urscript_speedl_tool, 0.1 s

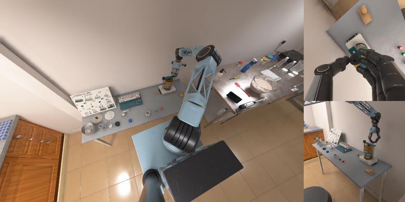R 290 898 968, 0 100 0, -35 0 -94, 26, tips 0 -25 176, 30 17 177, 0 25 178, -30 17 177. Camera 1202, 0 85 52, 100 0 0

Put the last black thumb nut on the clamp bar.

speedl(in_tool([0.037, -0.014, 0.030, -0.06, -0.03, 0.00]), a=5)
rq_move(236)
set_thumb([0.000, 0.000, 0.000])
set_index([0.000, 0.000, 0.000])
set_middle([0.000, 0.000, 0.000])
set_ring([0.000, 0.000, 0.000])
